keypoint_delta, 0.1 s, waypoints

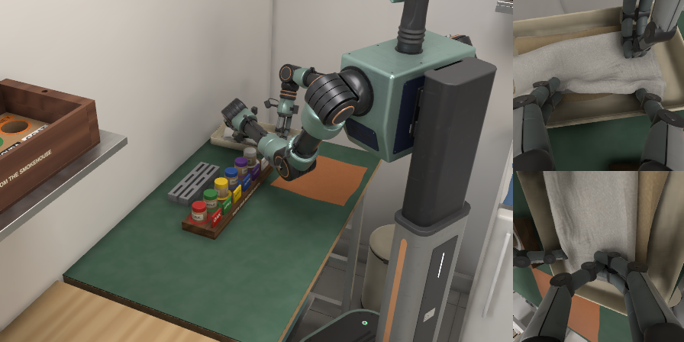R 103 1086 1911, -17 90 -41, 34 44 83, 0, tips 0 1 143, 12 2 145, -12 1 144. L 14 1081 1876, 27 79 55, 85 6 -52, 111, tips 0 65 146, 12 -63 147, -12 -63 147. Base. Camera 1106, 1 54 84, 100 -2 0

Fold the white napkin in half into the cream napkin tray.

R503503505501501500501501500t500519488i500486493m500487493 L500500501496501501503501497t500500500i500500500m500500500 B500499500
